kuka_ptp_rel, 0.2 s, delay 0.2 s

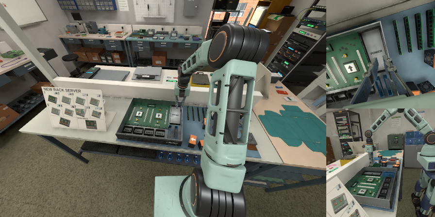R joints 11 37 15 95 -12 49 18, 556 4 124, 0 0 -100, -15 -99 0, 18. Torso joints 441. Base. Head -1 47. Camera 0 134 697, 68 -1 -73, -2 -100 0

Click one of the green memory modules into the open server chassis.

PTP_REL {A1 4.21, A2 1.48, A3 -0.61, A4 -2.08, A5 0.19, A6 0.52, A7 -5.13}
